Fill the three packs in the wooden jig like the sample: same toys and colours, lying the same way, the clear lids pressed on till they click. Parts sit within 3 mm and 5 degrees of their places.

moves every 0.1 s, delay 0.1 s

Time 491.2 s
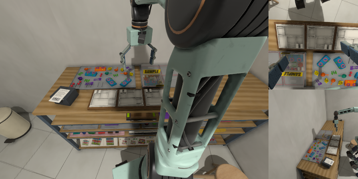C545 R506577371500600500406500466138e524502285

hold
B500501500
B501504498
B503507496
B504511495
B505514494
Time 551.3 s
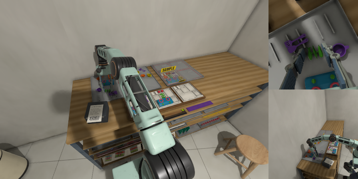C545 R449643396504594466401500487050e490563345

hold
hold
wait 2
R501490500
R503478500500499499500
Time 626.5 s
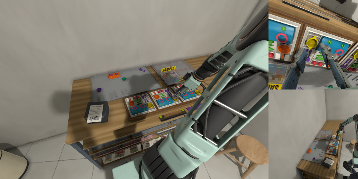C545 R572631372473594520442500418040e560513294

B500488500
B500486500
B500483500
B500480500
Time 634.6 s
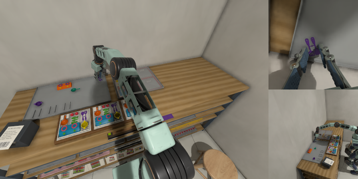C545 R423643432472594519442499418029e489564345

hold
R501503501501500500497
hold
hold
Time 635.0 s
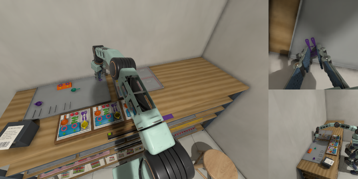C545 R423643432472594520442500418020e489563345

R501491501
R502478501
R503464498500502500500
R509461493499504499500
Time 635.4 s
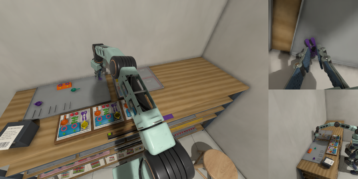C545 R424639432472594520442500418020e490561344

R522467485500505499500
R534475476500506500500
R543484470499508500500
R548494466499509500500
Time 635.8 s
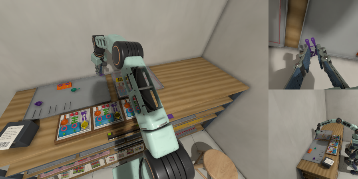C545 R433625426474594522436501423019e497542337

R551500463499509499500
R550501463498509499500
R551501462498509499500
R551501462499509499500
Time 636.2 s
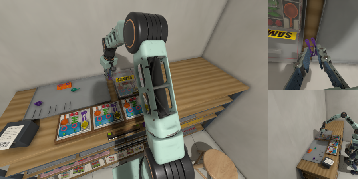C545 R454623411477594526426500433019e509522322

R551501462499510500500
R550501463498510500500
R552501463498509499500
R550500464499509499500
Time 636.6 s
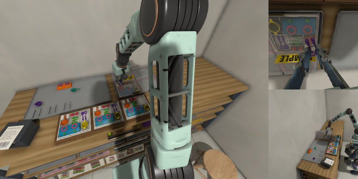C545 R477623394481594529417500445019e518510306

R551501463499509500500
R551501463500508500500
R546508466500508500500
R542518469499507500500
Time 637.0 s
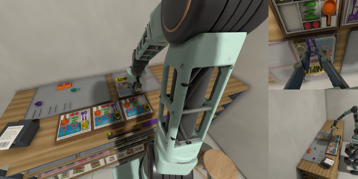C545 R499623378485594532410500456019e524503288

R528523479499505499500
R514523490499503499500
R504516497499502499500
hold
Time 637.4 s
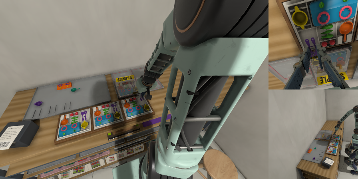C545 R512632369487593533407500464019e526503285

R500500500500500500500
hold
hold
R501507499
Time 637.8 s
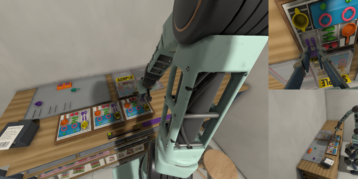C545 R513633369488594533406500465019e526503287

R503513498500501500500
R503512499
R501508499
R500506499
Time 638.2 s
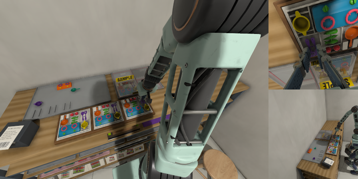C545 R513637368488594533406500466019e527504290

R500504500500500500505
hold
hold
hold
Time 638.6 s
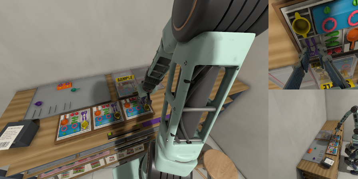C545 R514639368488594533406500466025e527504292

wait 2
R500487500
R501475498499500500500
R504479488493500498500
R509489479487501495500
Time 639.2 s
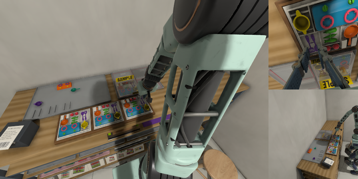C545 R514634368488594533406500466025e526503286

R513495472482501493500
R514498469480501493500
R512500475484501495500
R508501483490500496500
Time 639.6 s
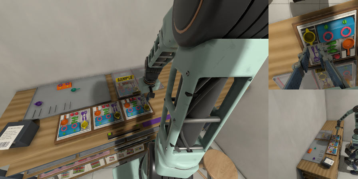C545 R519630357497599510406500467025e525502284

R504501492495500498500
hold
hold
hold
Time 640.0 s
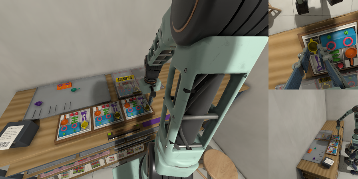C545 R521630352500600500406500467025e525503286

R500505499
R500510499
R500511499
R499509500
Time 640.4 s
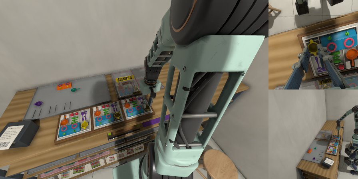C545 R521633352500600500406500467025e525503288

R499506500
R500504500
R500502500
R500502500
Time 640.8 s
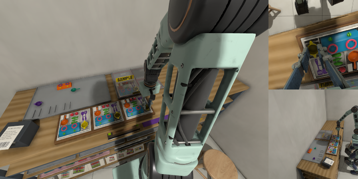C545 R521636352500600500406500467025e525504290

hold
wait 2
R499501501
hold
R499501501
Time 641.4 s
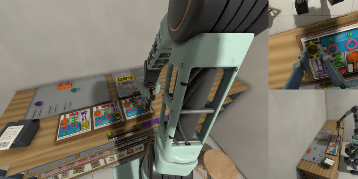C545 R521636352500600500406500467025e525504290

hold
R499500501
R500499501
R500496500
R500488500
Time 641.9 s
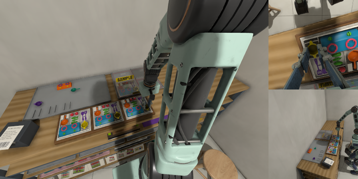C545 R520636352500600500406500467025e525504290

R500482500
R500488500
R500496500
hold
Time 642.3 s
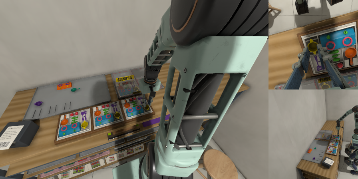C545 R520630352500600500406500467025e525503286

hold
R502501512500500500540
R503501527
R505501543
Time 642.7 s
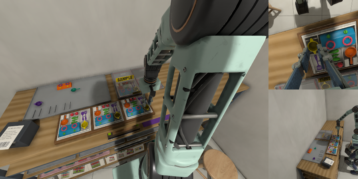C545 R521630355500600500406500467025e525503288

R506500556e508515543
R507501562
R508501564
R507501563
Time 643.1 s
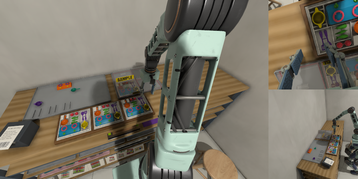C545 R523630381500600499406499467065e528513311

R507501563501499499500
R507500562
R506501557
R505501544
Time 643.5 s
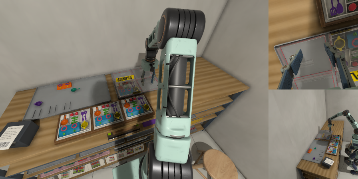C545 R526631408500600499406500466065e530528331

R503501528
R501499514
hold
hold
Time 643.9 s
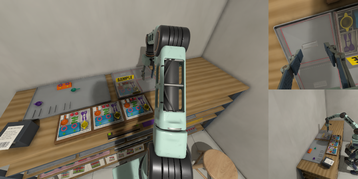C545 R527631419500600499406500467065e530533336

hold
R506507497
R510514495
R508515496
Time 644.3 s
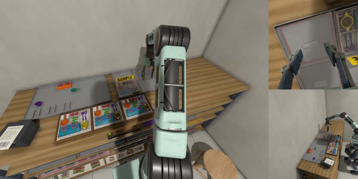C545 R529633418500600500406500467065e531533335

R502512499
R500508500
R500505500
hold
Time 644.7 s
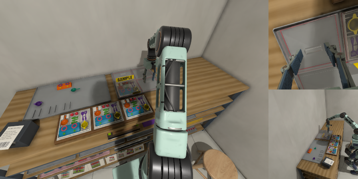C545 R530638417500600500406500467065e531534336

R499501500
R499500500500500500473
R500500500
hold
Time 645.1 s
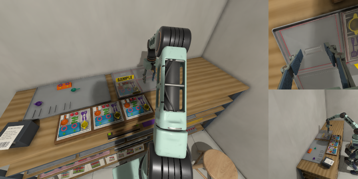C545 R530638417500600500406500467063e531534336

hold
hold
hold
hold
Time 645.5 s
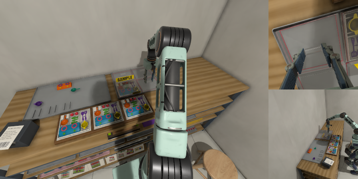C545 R530638417500600500406500467049e531534336

hold
R500486500
R500470500
R499461499
R498462495
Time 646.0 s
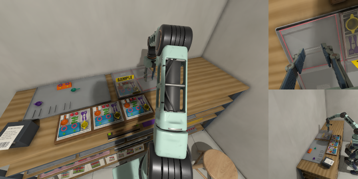C545 R530632417500600500406500467049e531532334

R489474477
R480487457
R476495447500500500500
R477499445
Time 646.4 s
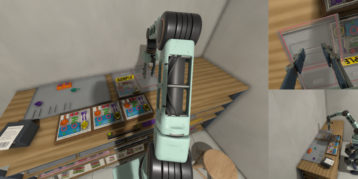C545 R525620407500600501406501466049e529521324

R477501445
R476500446
R475500446
R475501446499501500500
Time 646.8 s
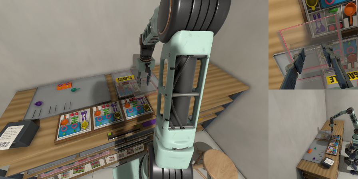C545 R514620380500600501406501467049e524507300

R477506448
R480511456
R486516471
R494516487
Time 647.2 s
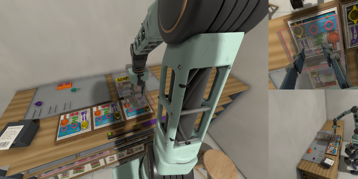C545 R505623361501600501405501468049e522503289

R498511496499500501500
hold
hold
hold
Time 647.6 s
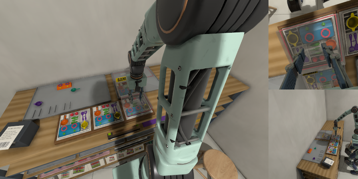C545 R504627357500600500405500468049e522504289

R501507500
R501513500
R500513500
R500510499
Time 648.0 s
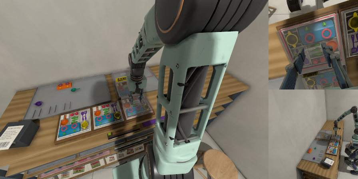C545 R504631357500600500405500468049e521504292

R500508500
R500505500
R500503500
hold
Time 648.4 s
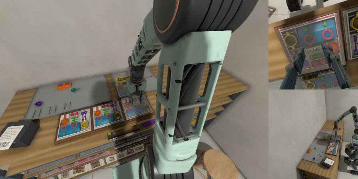C545 R504633357501600500405501467049e521505294

hold
R500504500
R500507500
R500511500
R500513500
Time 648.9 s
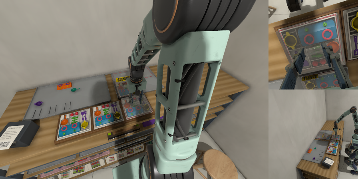C545 R504634358500600500405501467049e521505295

R500514500500500500500
R500515500
hold
hold
R500509500
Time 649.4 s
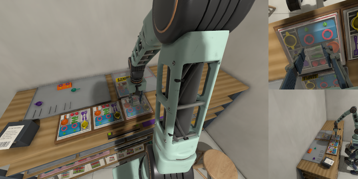C545 R504634358500600501405501467049e521505295

R500503500
R500500500
R500498500
hold
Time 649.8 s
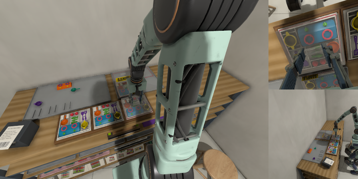C545 R504634357500600501405500467049e521505293

R500498500
hold
hold
hold
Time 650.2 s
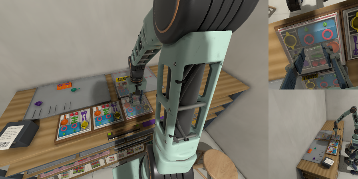C545 R504633357500600500405501467049e521505293

R500501500
R500502500
R500503500
R500502500500500500511
hold
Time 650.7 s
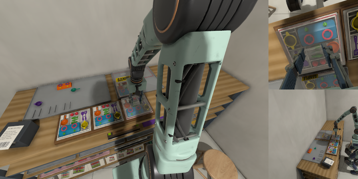C545 R504634357500600501405500467049e521505294

hold
hold
hold
hold
R500488500
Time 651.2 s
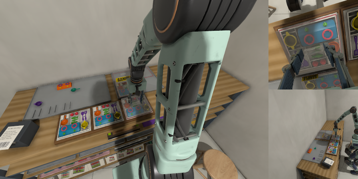C545 R504634357500600500405501467060e521505294

R500477502500500500504
R503477516501500500500
R507484534502500500500
R510491550503501501500
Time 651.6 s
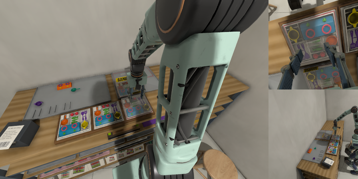C545 R505626362500600502405501467064e522504291

R512496559504501501500
R513500563504501501500e508517540
R513501564505500502500
R513501564506500502500
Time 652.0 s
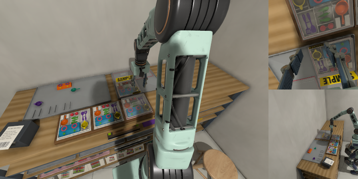C545 R510624391498600507405500468064e525512310

R513500563506501501500
R512500563506501501500
R513500564507501502500
R513501564507501502500
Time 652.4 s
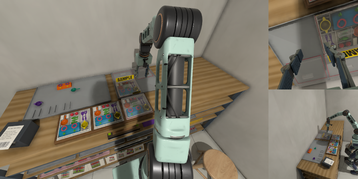C545 R515624416496599513405500469064e526520323

R512501563506500501500
R511504563506500501500
R510509557505501501500
R507513539504501501500
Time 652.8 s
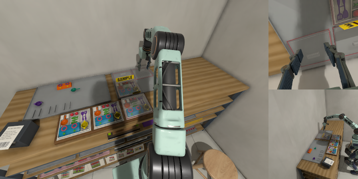C545 R521625446493598520404500471064e529545344

R503516521
R501509509503500500500
R500504503
hold
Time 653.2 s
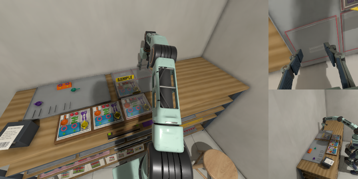C545 R522630451493597523404500471064e529552348

hold
R495505507504498501500
R490510512508497503500
R491513510507498503500
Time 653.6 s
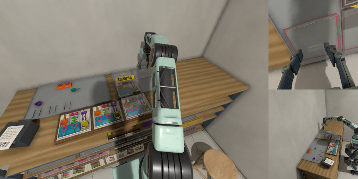C545 R520632454491595529405500469064e530550347

R495511506504499501500
R498509503502499500500
R499507501
R500505500
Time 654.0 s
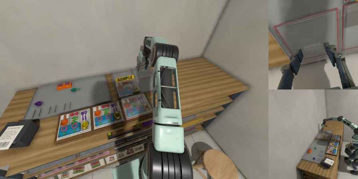C545 R518636455489594532406500467064e530551347

R500504500
hold
hold
R500500499500500500474
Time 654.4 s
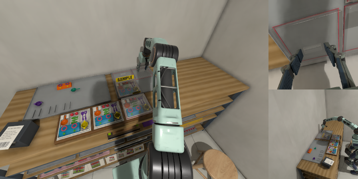C545 R518637455489594532405500467064e530551347

hold
hold
hold
hold
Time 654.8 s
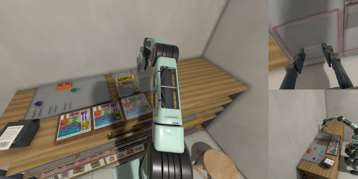C545 R518637455489594532406500467049e530551347

hold
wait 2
R500485501
R500470501
R500458500
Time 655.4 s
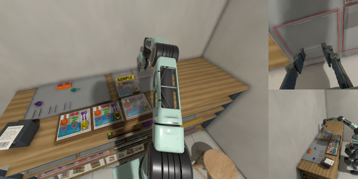C545 R518633455489594532405500467049e530549346

R498457496
R489467479
R479482461
R473492450
